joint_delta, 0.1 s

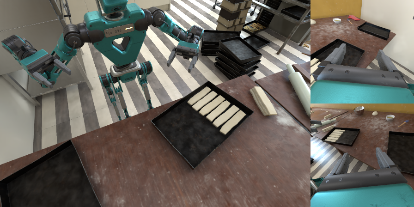R joints -3 48 59 139 -77 90 -7, 323 -316 1097, 73 53 -42, 60 -80 4, 79. L joints 9 49 10 135 -93 59 -16, 417 179 1045, 59 -76 -28, -79 -61 -4, 94. Torso joints 140. Camera 895 -137 1508, -56 22 -80, 41 91 -3

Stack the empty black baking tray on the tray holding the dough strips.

R493526438454446475479473
